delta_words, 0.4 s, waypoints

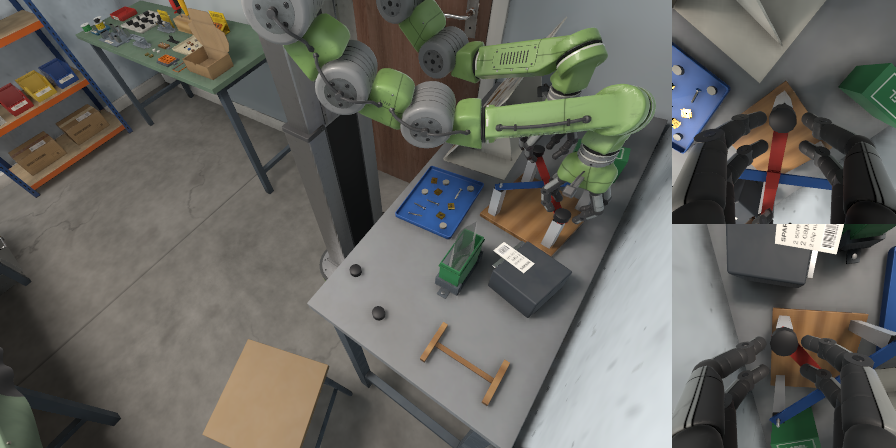R 398 678 501, 0 100 0, -71 0 70, 38, tips 18 -27 147, 18 27 147, -18 26 146, -18 -27 147. L 406 678 684, 0 100 0, 100 0 5, 38, tips 19 27 147, 18 -27 147, -18 -26 146, -18 26 147. Base. Camera 817, -14 78 61, 98 18 0

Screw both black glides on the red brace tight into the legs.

R left 16 away 4 ccw 57 close 1t500500500i500500500m500500500r500500500 L right 14 away 8 ccw 56 open 1t500500500i500500500m500501500r500500499 B500500500
